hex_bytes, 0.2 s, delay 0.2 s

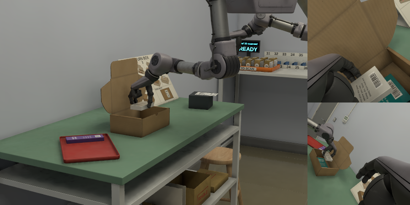R 363 211 2216, -37 93 -6, -92 -38 -14, 74, tips 15 2 124, 25 91 126, 5 91 125, -11 40 66, -27 38 60. L -51 414 1937, 1 100 0, 87 0 -50, 53, tips 15 -12 124, 23 -80 126, 5 -80 125, -12 -43 56, -28 -40 51. Base. Camera 1379, 0 21 98, 100 0 0

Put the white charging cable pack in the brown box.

80080080080080080039F8008008008008008008008008008008008008008008007F57E49A98008008009A8800800800800800800800800800800800800800800800800800800
